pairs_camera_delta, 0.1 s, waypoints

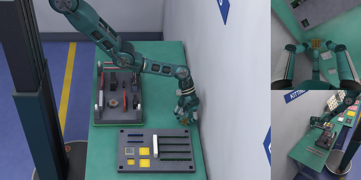R 236 129 1733, -1 70 71, -58 -58 57, 21, tips 0 -22 152, 20 12 152, -9 5 147. Base. Camera 1351, 1 -70 -71

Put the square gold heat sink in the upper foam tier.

position x=+0 y=-21 z=-21 rotation rx=+0.0 ry=+0.3 rz=-0.4 grip=-15 thumb thumb_x=+0 thumb_y=+11 thumb_z=-5 index index_x=-14 index_y=-8 index_z=-7 middle middle_x=+1 middle_y=-1 middle_z=+0 | base forward=+0 left=+0 turn_left=+0.0
